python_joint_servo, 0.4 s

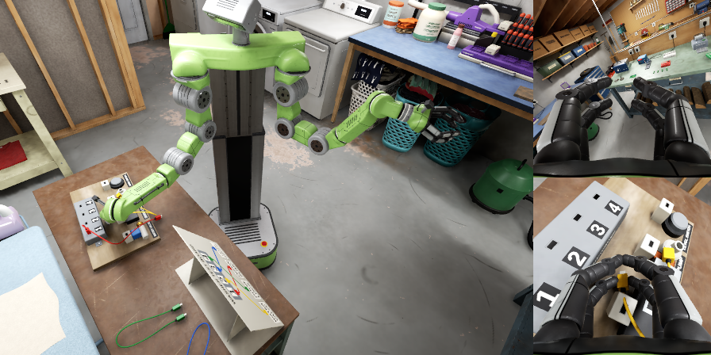R joints 44 -7 57 46 1 -129 -151, 251 -602 55, -59 -40 -71, -74 62 27, 0, tips 18 -4 145, 18 6 145, -18 14 146, -18 -13 146. L joints 40 6 71 75 138 82 -134, 495 640 543, 54 83 -10, 71 -52 -48, 29, tips 18 23 147, 18 -23 146, -18 -23 146, -18 23 146. Torso joints 740. Base. Camera 1129 -161 1078, -68 19 -71, 21 98 6
right.servo_j([0.766, -0.114, 0.989, 0.796, 0.017, -2.244, -2.644])
right.gripper.move(0.000)
right.move_thumb(0.018, -0.004, 0.145)
right.move_index(0.018, 0.006, 0.145)
right.move_middle(-0.018, 0.014, 0.146)
right.move_ring(-0.018, -0.013, 0.146)
left.servo_j([0.700, 0.100, 1.245, 1.312, 2.417, 1.431, -2.334])
left.gripper.move(0.029)
left.move_thumb(0.018, 0.023, 0.147)
left.move_index(0.018, -0.023, 0.146)
left.move_middle(-0.018, -0.023, 0.146)
left.move_ring(-0.018, 0.023, 0.146)
torso.move(0.740)
base.move(0.000, 0.000, 0.000)

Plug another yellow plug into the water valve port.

right.servo_j([0.765, -0.128, 1.040, 0.812, 0.049, -2.308, -2.639])
right.move_thumb(0.018, -0.005, 0.144)
right.move_index(0.018, 0.005, 0.144)
right.move_middle(-0.018, 0.009, 0.144)
right.move_ring(-0.018, -0.009, 0.144)
